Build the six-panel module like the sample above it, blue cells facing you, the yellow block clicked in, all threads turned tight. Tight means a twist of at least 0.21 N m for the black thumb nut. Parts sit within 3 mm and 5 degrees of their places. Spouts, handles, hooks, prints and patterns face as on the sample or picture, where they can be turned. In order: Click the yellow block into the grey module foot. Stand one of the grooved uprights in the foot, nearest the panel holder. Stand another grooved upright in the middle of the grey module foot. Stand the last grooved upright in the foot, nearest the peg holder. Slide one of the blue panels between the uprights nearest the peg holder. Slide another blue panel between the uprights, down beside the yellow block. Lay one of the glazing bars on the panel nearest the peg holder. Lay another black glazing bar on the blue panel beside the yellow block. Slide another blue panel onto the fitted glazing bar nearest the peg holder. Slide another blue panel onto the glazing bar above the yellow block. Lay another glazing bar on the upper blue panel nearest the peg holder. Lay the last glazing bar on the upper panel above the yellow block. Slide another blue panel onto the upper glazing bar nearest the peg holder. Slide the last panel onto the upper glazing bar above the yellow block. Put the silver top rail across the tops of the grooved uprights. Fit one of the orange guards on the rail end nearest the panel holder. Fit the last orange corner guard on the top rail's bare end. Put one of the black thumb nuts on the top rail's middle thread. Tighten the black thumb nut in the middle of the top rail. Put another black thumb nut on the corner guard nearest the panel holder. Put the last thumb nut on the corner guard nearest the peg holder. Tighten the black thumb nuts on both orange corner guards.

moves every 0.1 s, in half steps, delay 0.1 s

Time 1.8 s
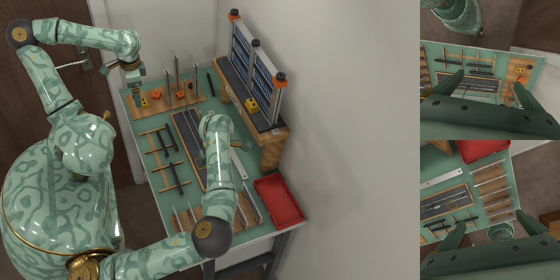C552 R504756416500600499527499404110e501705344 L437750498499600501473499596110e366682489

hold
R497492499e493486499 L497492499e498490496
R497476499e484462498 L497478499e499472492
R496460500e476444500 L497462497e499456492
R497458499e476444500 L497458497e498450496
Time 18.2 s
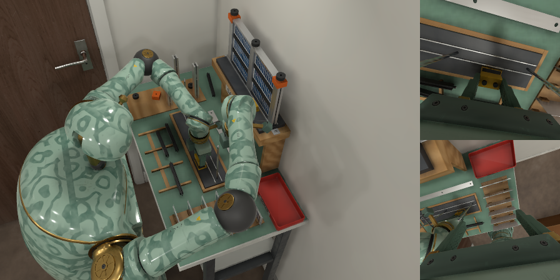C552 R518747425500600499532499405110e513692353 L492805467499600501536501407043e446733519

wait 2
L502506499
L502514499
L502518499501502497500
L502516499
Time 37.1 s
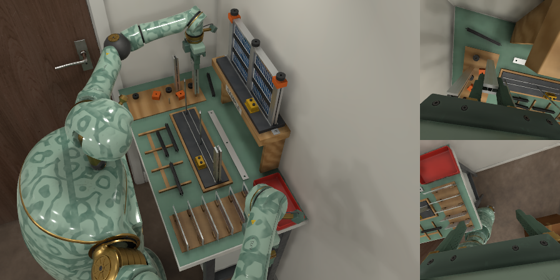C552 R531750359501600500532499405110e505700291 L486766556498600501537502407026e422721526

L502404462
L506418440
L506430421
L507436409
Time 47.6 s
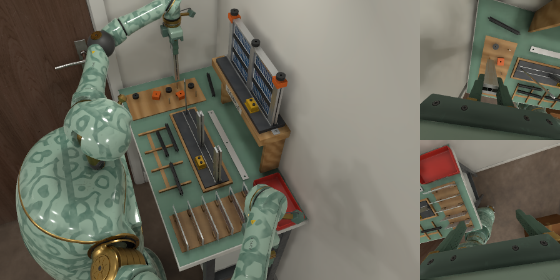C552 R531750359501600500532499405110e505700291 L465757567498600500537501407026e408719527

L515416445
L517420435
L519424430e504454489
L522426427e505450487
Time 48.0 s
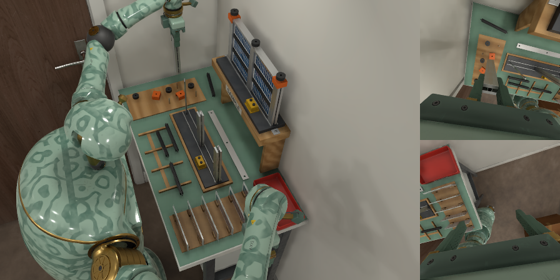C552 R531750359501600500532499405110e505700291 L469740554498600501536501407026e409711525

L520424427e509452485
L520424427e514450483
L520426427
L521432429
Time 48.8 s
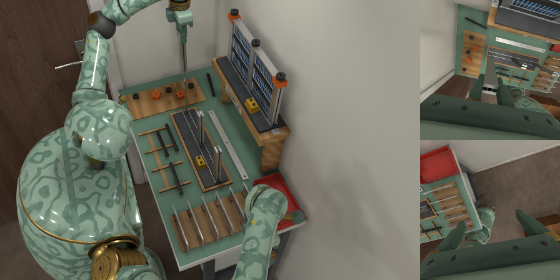C552 R531750358501600500532499405110e505700291 L477719529498600501537501407026e414697520

L498520501
L499502498
hold
hold
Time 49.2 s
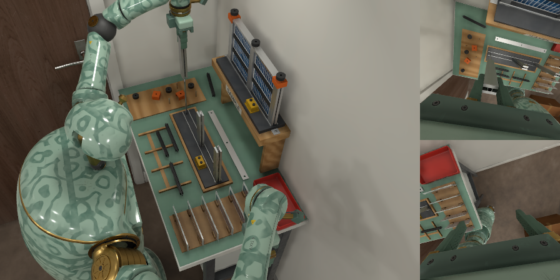C552 R531750359501600500532499405110e505700291 L477722529498600500537501407026e414699521

hold
hold
hold
L500506500
L500516500
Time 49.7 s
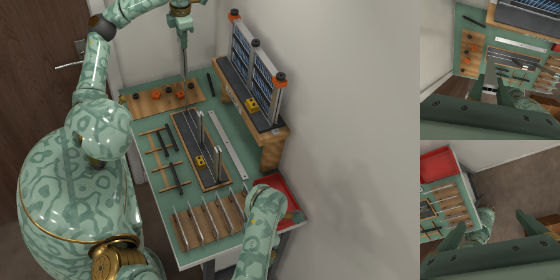C552 R531750359501600500532499405110e505700291 L477722529498600500537501407026e414700522

L500518500
L500514500
L499508498
L499504498
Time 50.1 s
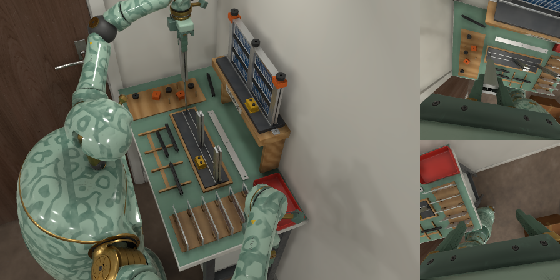C552 R531750359501600500532499405110e505700291 L477726529498600500537501407026e413702523

hold
hold
hold
L497516499
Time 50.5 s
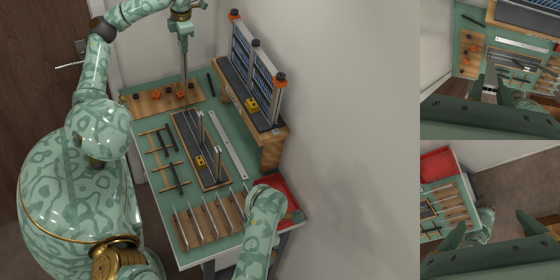C552 R531750359501600500532499405110e505700291 L478727529498600500537501407026e413703523

L497538499
L498564501
L500580500
L500588500
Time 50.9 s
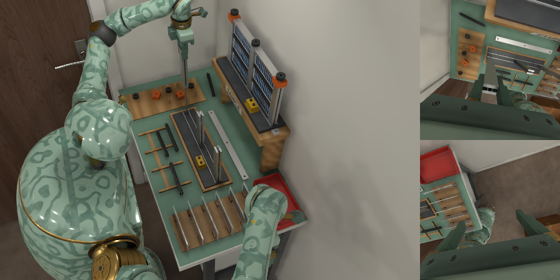C552 R531750359501600500532499405110e505700291 L477739529498600501537501407026e411711525

L499588498
L499588498
L497588499
L497590499e486528502
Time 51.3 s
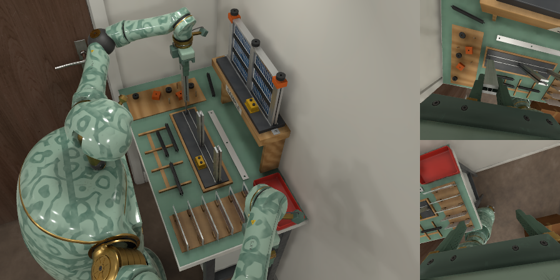C552 R531750359501600500532499405110e505700291 L477759529498600501536501407026e408720527

L499584498e488522503
L499568498e492516501
L498548501
L498526501
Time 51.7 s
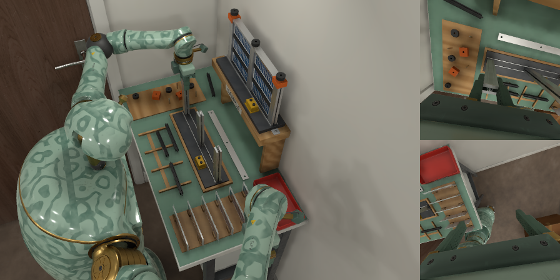C552 R531750359501600500532499405110e505700291 L477774529498600501536501407026e406724527

L499512498
L499502498
hold
hold
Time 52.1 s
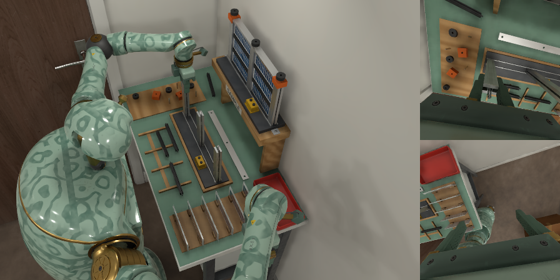C552 R531750359501600500532499405110e505700291 L477775529498600501536501407026e406724527

hold
L500502500500500500516
hold
hold
hold
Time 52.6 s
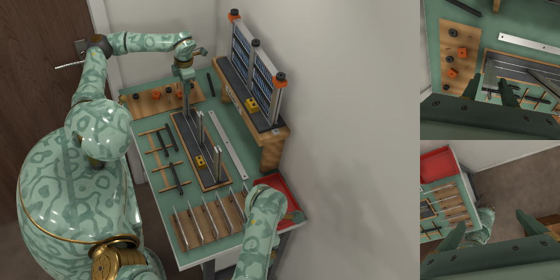C552 R531750359501600500532499405110e505700291 L477776529498600501536501407042e406724527

L497484499
L497458499
L500430500498506501500
L500406500497516499500
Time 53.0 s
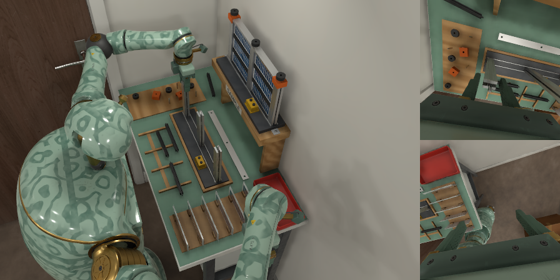C552 R531750359501600500532499405110e505700291 L477768529498600500535501406042e406722527

L503402492497526499488
L509414476497534499500
L518442452497536499500
L531472427497536497500
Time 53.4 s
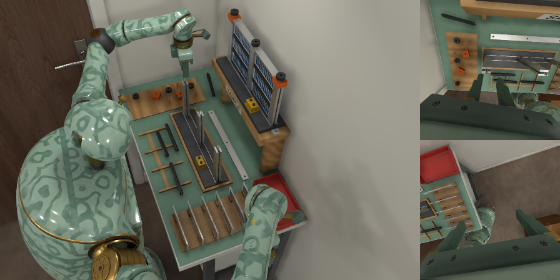C552 R531750359501600500532499405110e505700291 L479750524499600498513498401030e410716526

L540494408497536497500
L543502400495536498500e545482493
L544506397494536496500
L544506397496536495500
